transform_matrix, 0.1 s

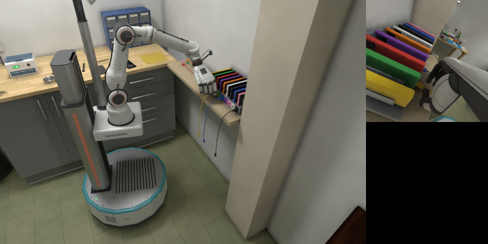R 632 -17 927, 18 3 -98, 22 -98 1, 9, tips 25 45 154, 25 89 157, 9 61 105, -14 58 94, -30 55 85. Base. Camera 232 -1282 1728, 14 78 -61, 98 -18 -1
matrix: 0.959 0.219 0.180 0.632 0.216 -0.976 0.033 -0.017 0.183 0.007 -0.983 0.927; gripper: 0.009; thumb: 0.025 0.045 0.154; index: 0.025 0.089 0.157; middle: 0.009 0.061 0.105; ring: -0.014 0.058 0.094; little: -0.030 0.055 0.085
base: 0.000 0.000 0.000

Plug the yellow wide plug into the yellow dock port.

matrix: 0.959 0.219 0.179 0.631 0.216 -0.976 0.033 -0.018 0.182 0.007 -0.983 0.922; index: 0.025 0.088 0.157
